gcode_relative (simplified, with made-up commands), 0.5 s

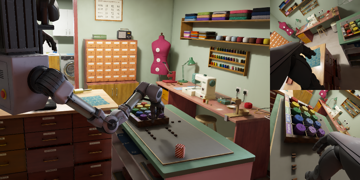R 652 -343 1012, 1 0 -100, 92 40 1, 59, tips 14 10 124, 24 84 125, 5 84 125, -11 40 66, -27 38 59. L 416 414 1378, 0 0 -100, -100 0 0, 96, tips 15 12 123, 26 -105 124, 5 -106 125, -16 -106 122, -40 -102 103. Base. Camera -542 -1173 1545, 75 62 -24, 64 -76 3

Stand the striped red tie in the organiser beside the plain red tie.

T1 G91 G1 X-50.6 Y-99.7 Z-0.8 A-0.4 B0.0 C2.7 S58.6
